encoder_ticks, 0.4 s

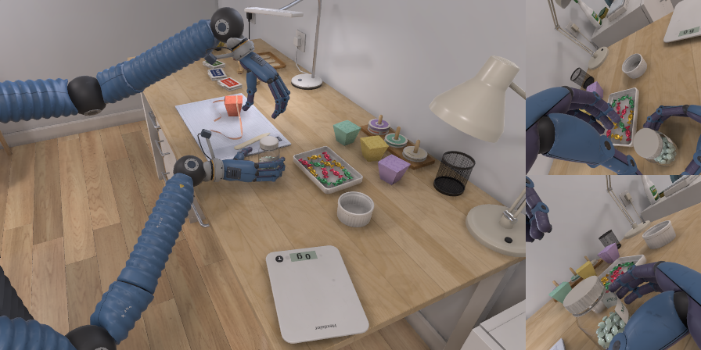R joints 48 2 -44 84 -37 -61 143, 955 106 45, 84 50 -21, 51 -86 0, 100, tips 15 -16 142, 23 100 142, 6 99 142, -10 100 137. L joints 81 22 -44 72 68 -83 -14, 951 126 189, 0 -1 -100, -64 77 0, 77, tips 15 5 142, 23 -88 142, 6 -88 142, -10 -89 137. Torso joints 230. Camera 556 -746 680, 34 73 -60, 91 -42 0
2599,2073,1548,3007,1632,1350,3671,100,15,-16,142,23,100,142,6,99,142,-10,100,137,2966,2304,1549,2862,2820,1109,1883,77,15,5,142,23,-88,142,6,-88,142,-10,-89,137,230

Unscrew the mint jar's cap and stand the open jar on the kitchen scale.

2630,2036,1547,2924,1615,1376,3695,90,15,-12,143,23,94,142,6,91,142,-10,92,137,2976,2278,1555,2791,2899,1079,1694,77,15,6,141,23,-88,142,6,-89,142,-10,-89,137,230
